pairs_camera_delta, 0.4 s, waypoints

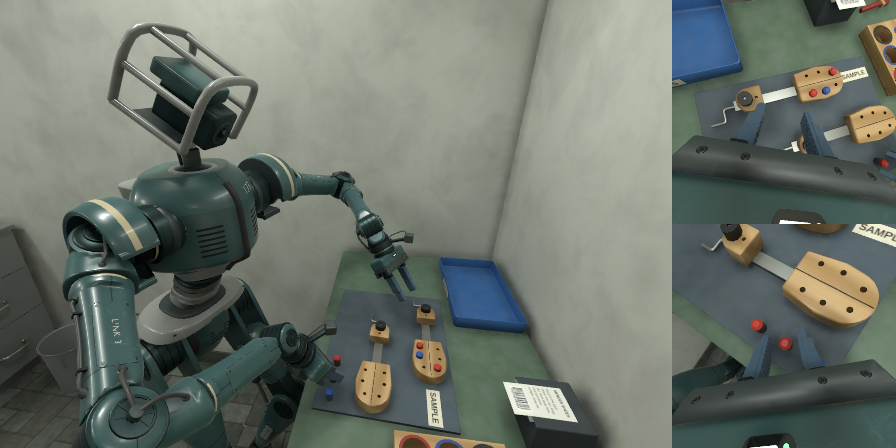R -6 351 787, 52 57 63, 56 34 -76, 34. L 196 188 915, 48 87 -2, -62 32 -72, 50. Base. Camera 678, 0 -92 -40

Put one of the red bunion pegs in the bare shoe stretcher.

R: position x=+0 y=+0 z=+0 grip=-34 | L: position x=+0 y=+0 z=+0 rotation rx=-0.1 ry=+0.1 rz=+0.0 | base forward=+0 left=+0 turn_left=+0.0
